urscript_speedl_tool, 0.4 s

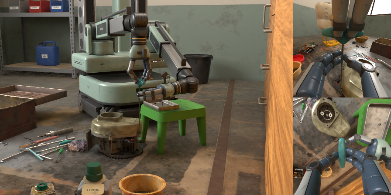R -30 244 1485, 0 100 1, 84 0 54, 11, tips 0 -14 145, 12 14 146, -12 13 146. L -24 309 1489, -92 11 -39, -39 0 92, 0, tips 0 9 145, 12 -8 147, -12 -8 147. Camera 585, 0 21 98, 100 0 0

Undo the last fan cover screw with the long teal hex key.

speedl(in_tool([0.000, 0.000, -0.023, 0.00, 0.00, 0.11]), a=5) # right
rq_move(218) # right
set_thumb([0.000, -0.062, 0.026]) # right
set_index([0.000, 0.049, 0.016]) # right
set_middle([0.000, 0.051, 0.018]) # right
speedl(in_tool([0.000, 0.000, 0.000, 0.00, 0.00, 0.00]), a=5) # left
rq_move(255) # left
set_thumb([0.000, 0.000, 0.000]) # left
set_index([0.000, 0.000, 0.000]) # left
set_middle([0.000, 0.000, 0.000]) # left
